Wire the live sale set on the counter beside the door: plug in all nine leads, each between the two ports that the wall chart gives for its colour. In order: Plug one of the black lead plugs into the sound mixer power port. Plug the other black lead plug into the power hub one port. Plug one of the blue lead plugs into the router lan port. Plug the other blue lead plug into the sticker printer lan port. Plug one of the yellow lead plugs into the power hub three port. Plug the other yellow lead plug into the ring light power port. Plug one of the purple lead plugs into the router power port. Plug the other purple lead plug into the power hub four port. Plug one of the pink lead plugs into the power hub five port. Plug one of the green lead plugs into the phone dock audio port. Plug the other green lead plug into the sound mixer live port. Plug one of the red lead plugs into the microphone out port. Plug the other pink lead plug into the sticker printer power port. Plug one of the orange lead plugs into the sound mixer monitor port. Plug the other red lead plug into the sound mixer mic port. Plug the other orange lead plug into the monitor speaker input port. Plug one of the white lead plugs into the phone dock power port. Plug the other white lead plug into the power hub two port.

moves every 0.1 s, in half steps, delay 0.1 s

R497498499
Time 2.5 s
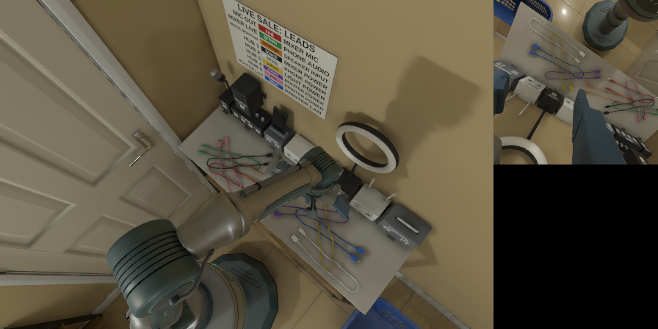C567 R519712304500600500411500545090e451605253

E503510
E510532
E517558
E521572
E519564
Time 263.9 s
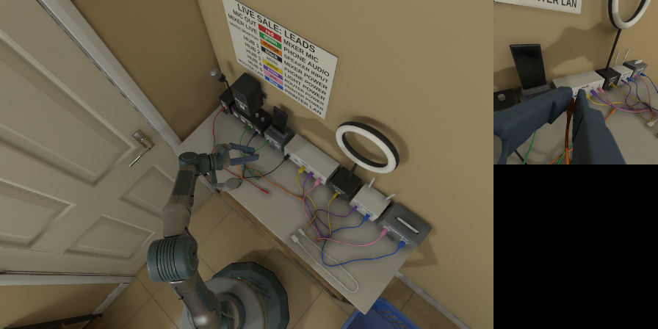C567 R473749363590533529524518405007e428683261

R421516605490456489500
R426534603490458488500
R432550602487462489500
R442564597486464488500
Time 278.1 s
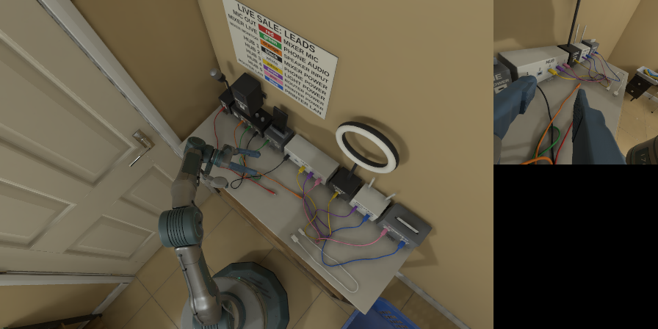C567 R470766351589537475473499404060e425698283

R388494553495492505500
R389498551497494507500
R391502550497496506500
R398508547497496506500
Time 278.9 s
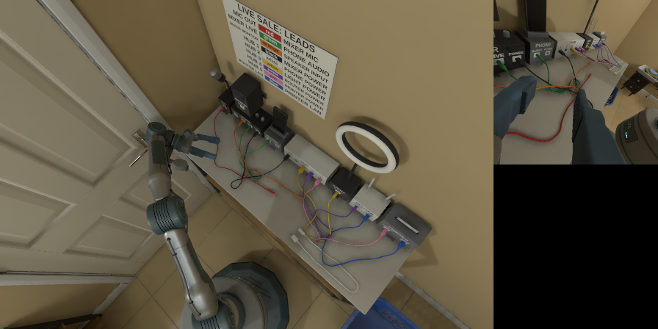C567 R429769370587543476478491403060e405720297

hold
hold
hold
R518484486502500498480
R540472472504500496500
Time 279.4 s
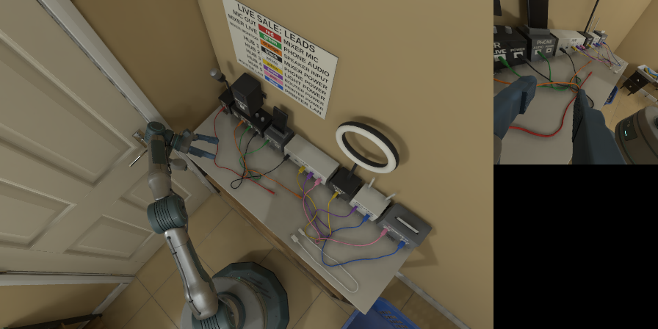C567 R429770370587544476479490403060e404722298

R564476456504500492500
R577494449500500492500
R590508441496502490500
R597516436496504492500
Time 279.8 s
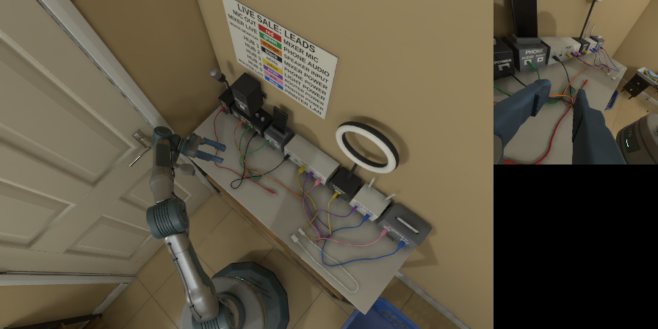C567 R440767363589539477478492403040e410711292

R600524434496506494500
R599528433494506494500
R597534433496508496500
R595538436496508496500
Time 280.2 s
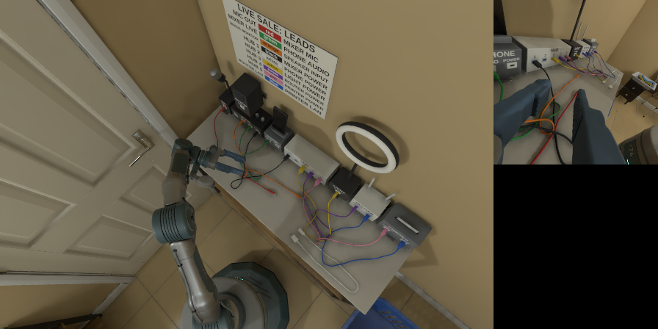C567 R461772350590534473475490404040e419703287

R591540440498508498500
R580542445500506500500
R560540459
R537534473
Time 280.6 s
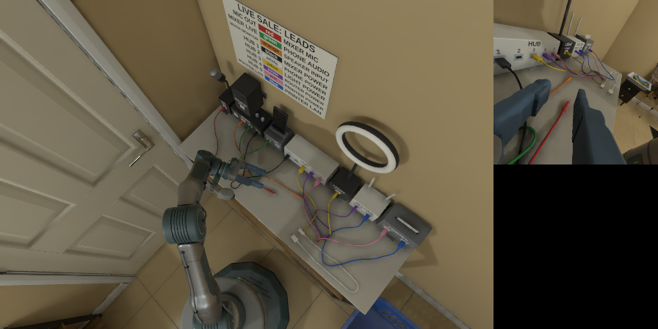C567 R480781338589531468470489405040e428700285

R518520488
hold
hold
hold
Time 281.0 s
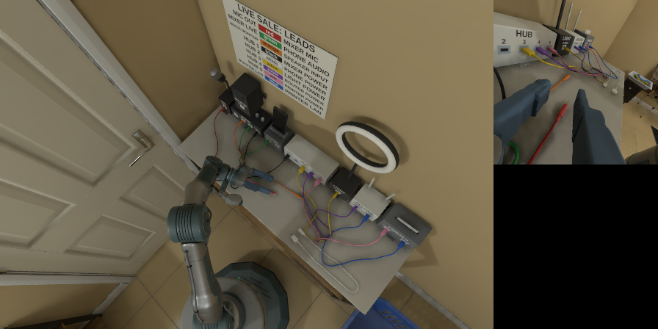C567 R485786335589532468470490405040e430701286

R508516496506504498480
R514534496510508496500
R516538495508506498500
R510528495
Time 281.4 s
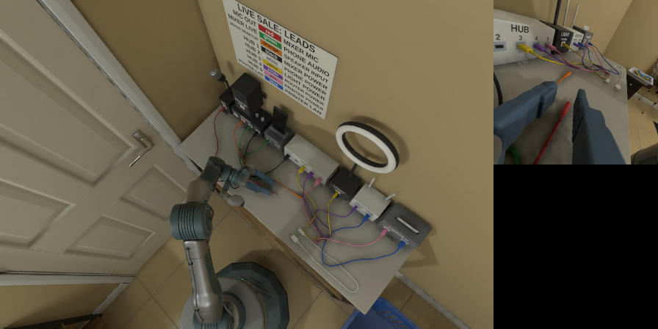C567 R487790335589532466466494406021e431703288

R503520495
R502516498500500500480
R502510498
hold
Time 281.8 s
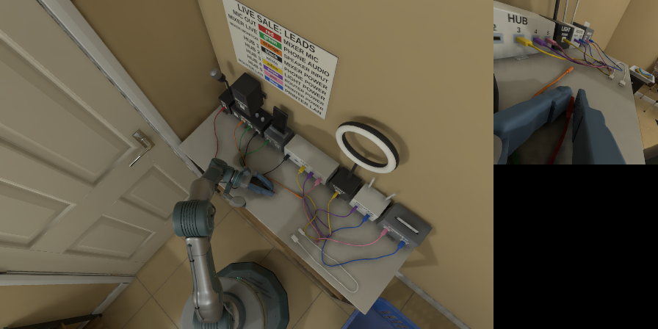C567 R487794334589531466466495406008e432705291

hold
hold
hold
R493502495500494502500
R485496494500488502500
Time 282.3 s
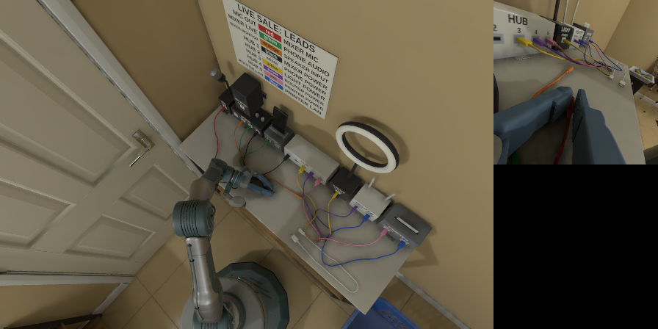C567 R487794334589531466466495406007e432706291

R474496492501476504500
R466496490500466500500
R461496489500458500500
R460496490500454500500
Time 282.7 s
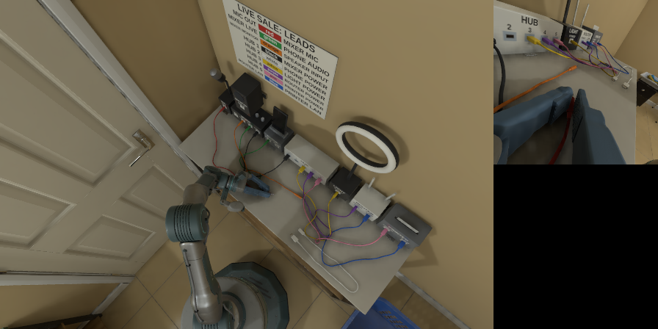C567 R483794334593532481481495402007e428701286

R459496491500452502500
R457498491500452502500
R459498489499456502500
R467500492500462500500
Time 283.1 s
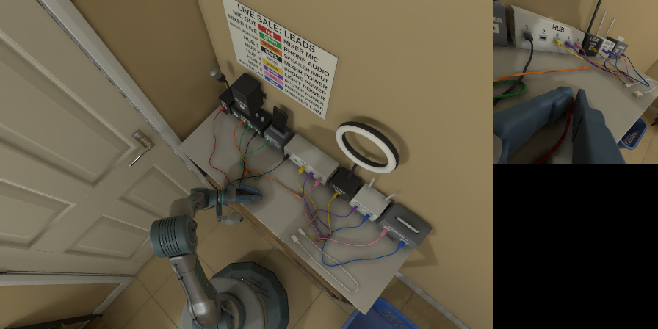C567 R474794332594532513516495401007e422692275

R480500495500478500500
hold
R501498498
hold
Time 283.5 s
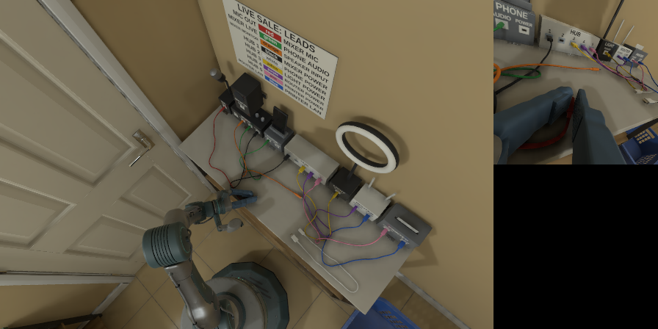C567 R469794331590532530533495406007e420689270

R502498497502500501510
R502498497500500500506
R502498497500500500500
R501498498
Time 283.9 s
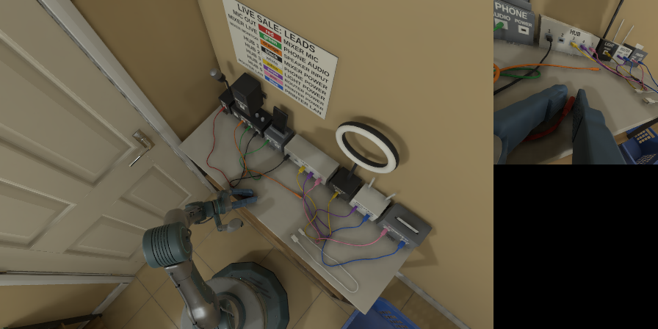C567 R469794331590532530533495406016e420689270

hold
hold
R501498498501500498500
R501496498505498491500
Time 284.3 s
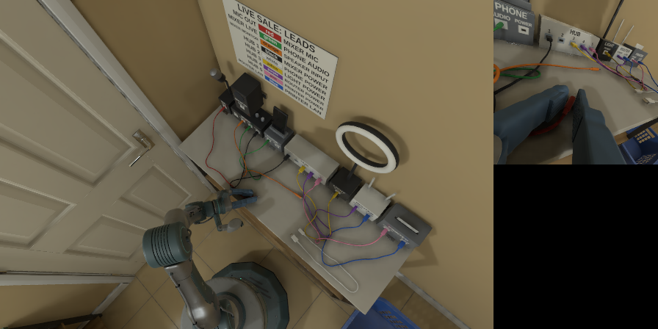C567 R469794331590532530533495406013e420689270

R501496498510498483500
R502496497511498476500
R501498498509498477500
R502500497506500487500
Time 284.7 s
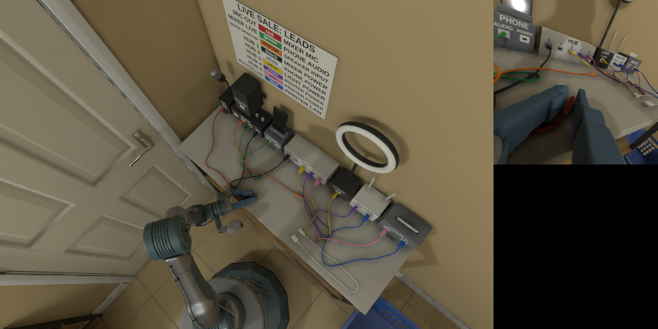C567 R469794331593518532534497406013e418693276

R502504497502500494493
R502506497500500500493
R502506497499502502493
hold
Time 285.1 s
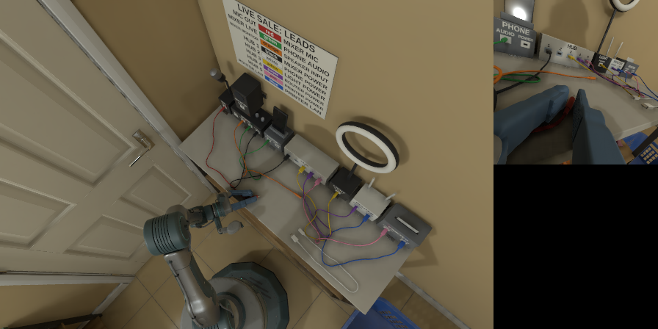C567 R469794331593513533534498406009e417696279

R503504495
hold
hold
R503504495497500501500
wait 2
R503496495
R502488494
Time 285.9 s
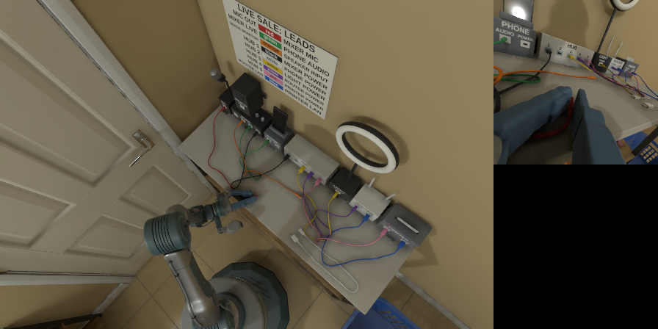C567 R469794332594514533533498406008e417696279

R500474493
R494462498
R474460516506494502500
R450464538512488504500
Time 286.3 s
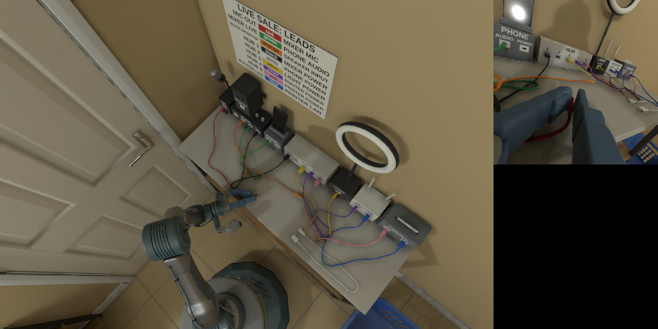C567 R468788331593514533533497406008e417693275

R425466560507478504500
R413466577498470506500
R411474588486462503500
R415486598477460497500
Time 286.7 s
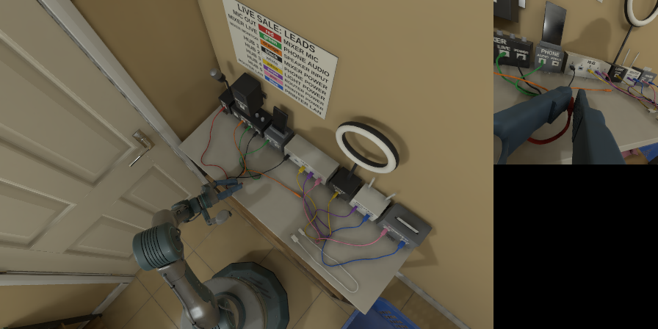C567 R452782345586517548549500413008e414690270

R423494605471460492500
R431496610470460489500
R443492615474462488500
R453490621480468487500
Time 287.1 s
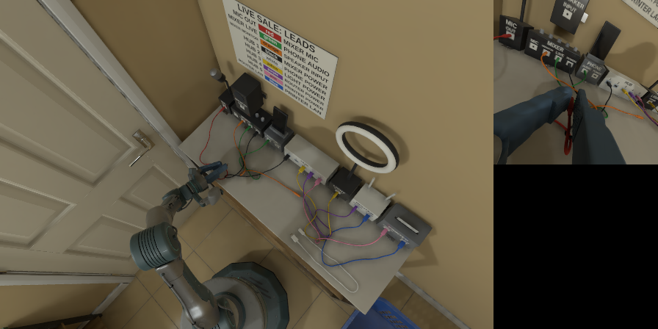C567 R436781367572523566570481431008e412691270

R469492627494480492500
R482494629508492499500
R500502627518502505500
R515506621519506507500
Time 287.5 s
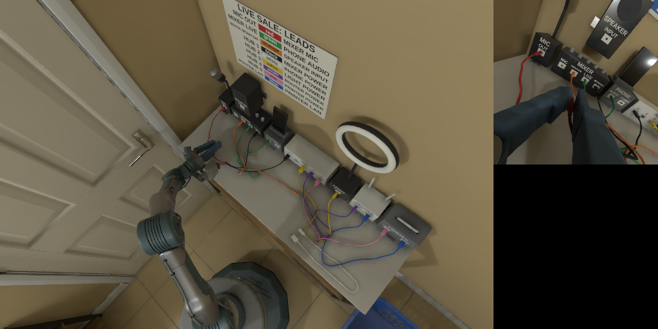C567 R430779394566522572575476439008e411698280

R534514609519508506500
R548518595518508503500
R551518573516508502500
R543514549512506502500
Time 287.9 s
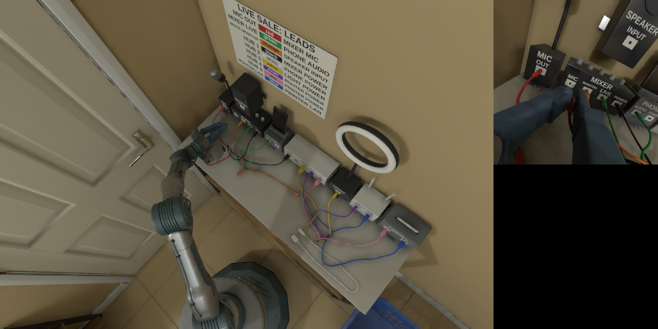C567 R436783416570516570572486432008e411715295

R525504522
R511500507
hold
hold
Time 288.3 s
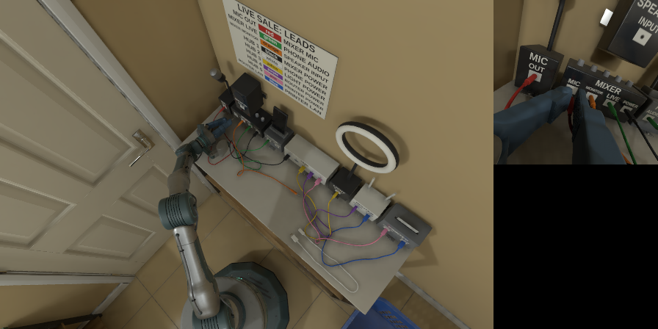C567 R441784421571513569570489430008e413721300

hold
R511498509502498500500
R518498518504496498500
R518498516
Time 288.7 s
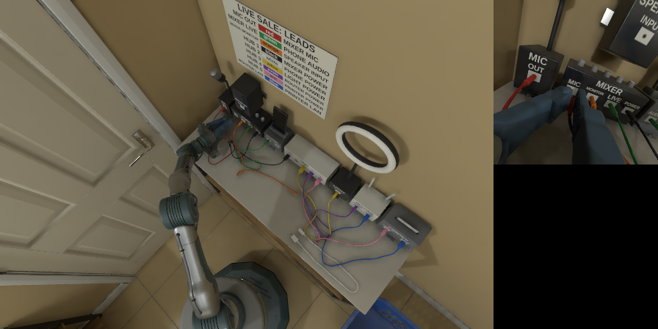C567 R442785422570513570571490430008e414722301

R508496510
R506496506
R508498506
R508496504506500496500
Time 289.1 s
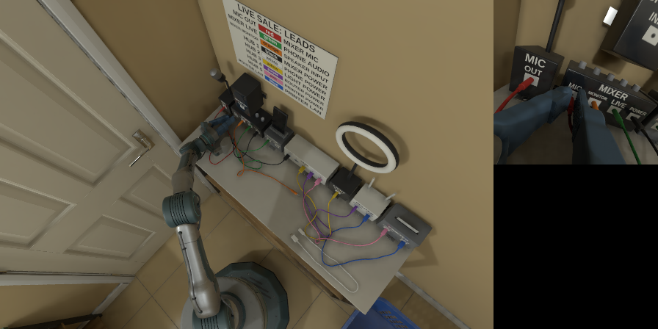C567 R444785425570512571572490431008e415724302

R508494504510500492500
R506494502508500492500
hold
R506494502502500499500
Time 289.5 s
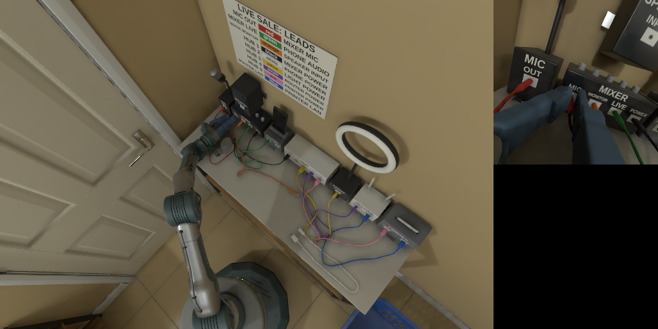C567 R444785426570506571571490431008e415726303

hold
R504496499
R504496499
R506496502
R509496505
R514496509
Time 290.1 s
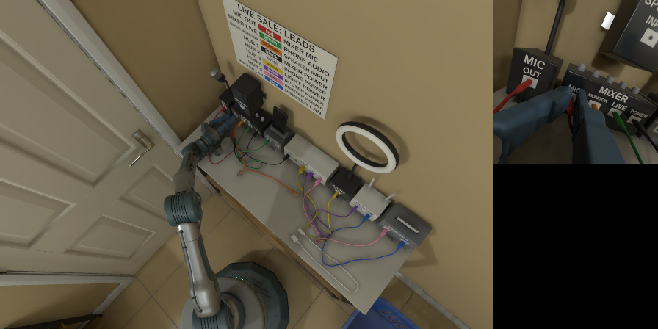C567 R444784426570505571571490431008e415727304

R517496512
R520498515
R520498515
hold
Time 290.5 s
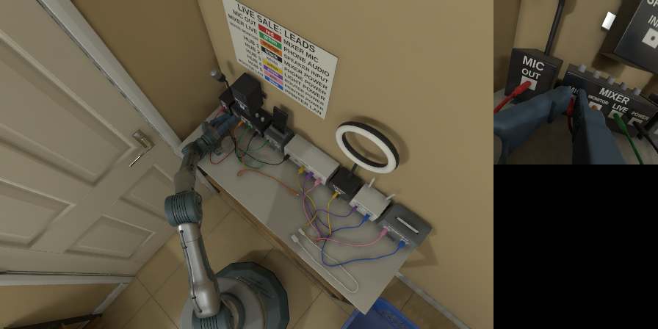C567 R445784427570506571571490431008e416727304

hold
hold
R508500502
R501500496
R502500494
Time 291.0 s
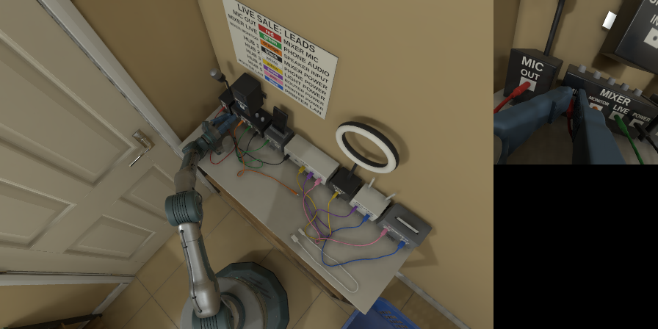C567 R446784427570506571571490431007e416728304

hold
hold
R504498495500500500508
R505498498
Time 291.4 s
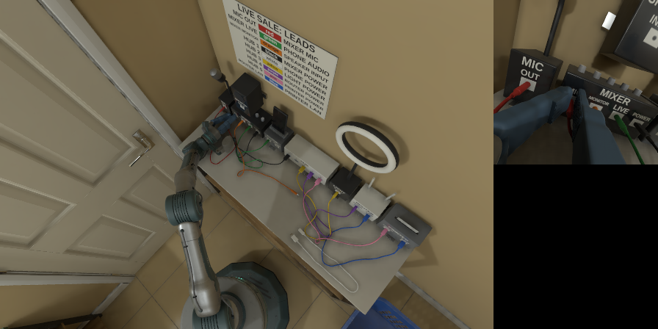C567 R446784427570505571571490431008e416727304

hold
hold
hold
hold
hold
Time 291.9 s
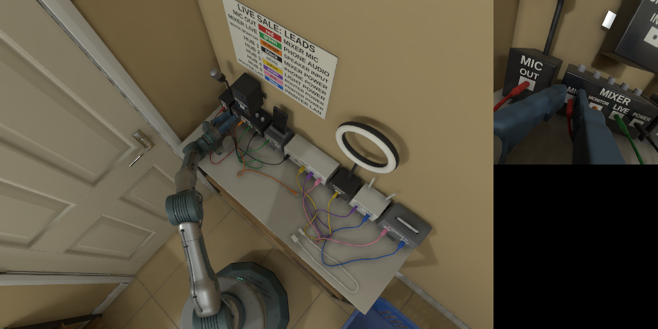C567 R446784427570505571571490431016e416727304

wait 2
R499504496493498508500
R498510495484498516500
R497506495488498512500
R498502498494498504484
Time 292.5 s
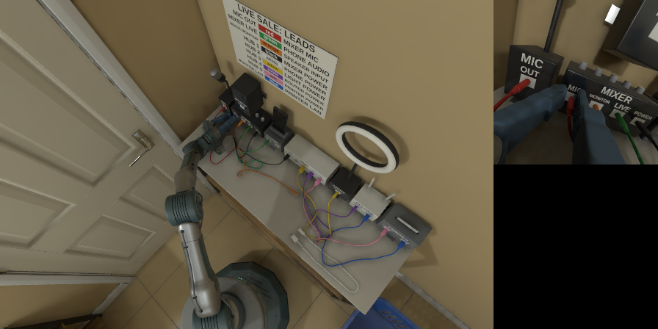C567 R446785427569513571572490432016e417725303

hold
hold
hold
hold
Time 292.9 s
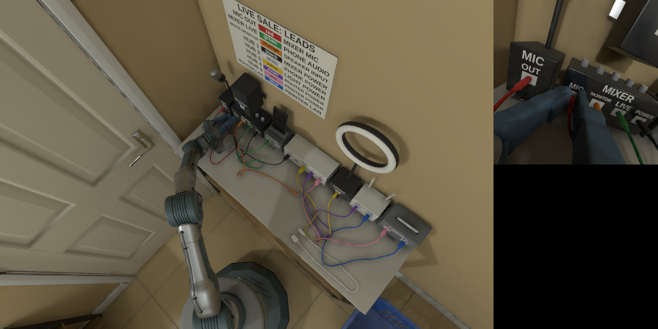C567 R446786427568516571573489432009e417724303

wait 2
R504498503
R509498509
R512498513
R516498516
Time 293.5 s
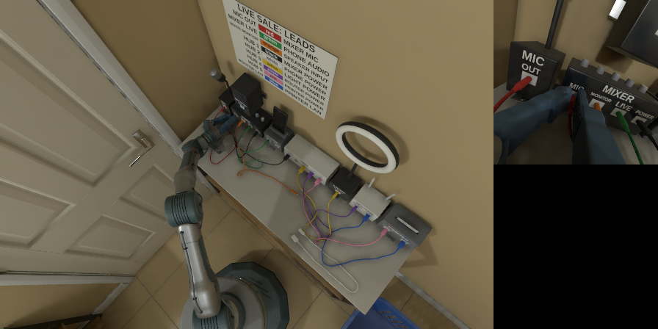C567 R446786427568516571573489432008e417724303

hold
R514498514
hold
hold
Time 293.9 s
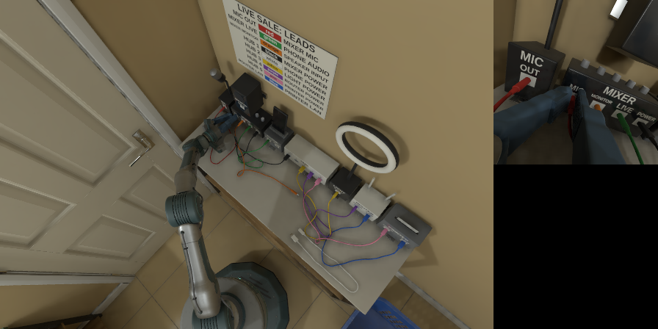C567 R447786428568516571573489432008e417725303

R505498503
R500498498
hold
R500498498
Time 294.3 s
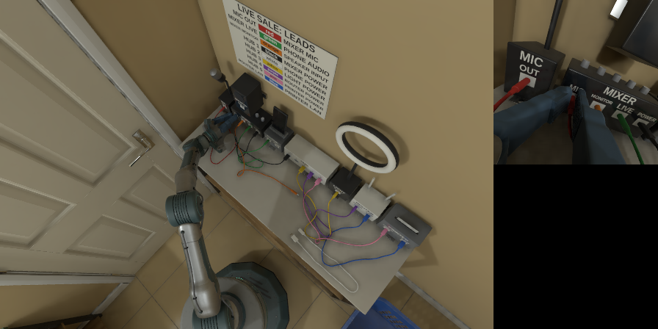C567 R447786428568516571573489432008e417725303

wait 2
R502498498502500502510
R502496498502500502508
R499488494500500500500
R494474489
